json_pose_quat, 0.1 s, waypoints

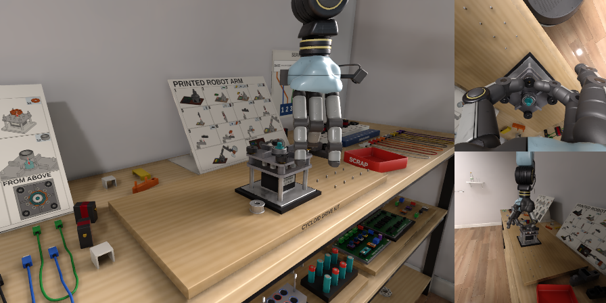R 453 268 140, 0 0 -100, -77 64 0, 16, tips 0 -22 159, 30 94 176, 0 17 160, -30 99 175. Camera 73 726 293, 80 -53 -29, -55 -83 -1
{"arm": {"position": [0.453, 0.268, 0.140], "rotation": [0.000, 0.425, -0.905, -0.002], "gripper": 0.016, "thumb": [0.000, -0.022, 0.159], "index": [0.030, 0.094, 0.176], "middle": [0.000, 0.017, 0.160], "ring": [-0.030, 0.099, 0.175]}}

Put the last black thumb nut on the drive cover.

{"arm": {"position": [0.453, 0.268, 0.137], "rotation": [0.004, 0.422, -0.907, -0.003], "gripper": 0.001, "thumb": [0.000, -0.013, 0.154], "index": [0.030, 0.094, 0.177], "middle": [0.000, 0.003, 0.153]}}
